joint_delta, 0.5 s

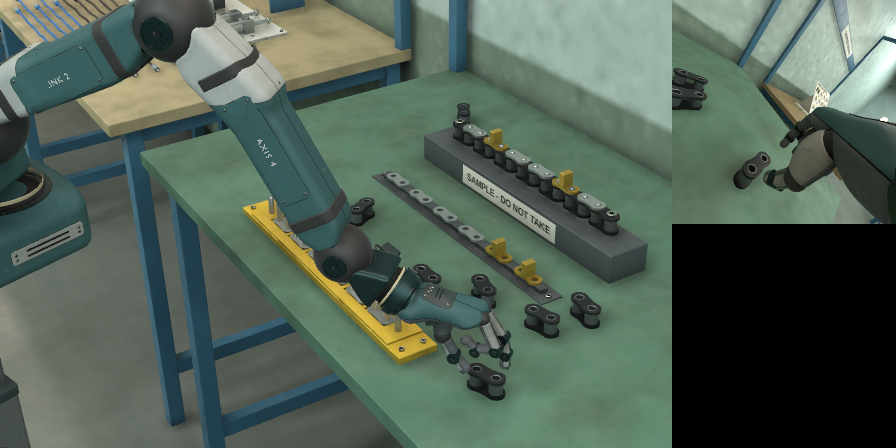R joints 64 55 97 -29 7, 375 -600 60, 22 -28 -93, 32 -88 34, 26, tips 15 18 125, 15 75 126, 6 44 75. Torso joints 743. Base. Camera -566 -1304 950, 60 62 -50, 70 -72 -5

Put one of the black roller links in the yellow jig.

R499528494478500501t500500500i500500500m500500500 B500500500
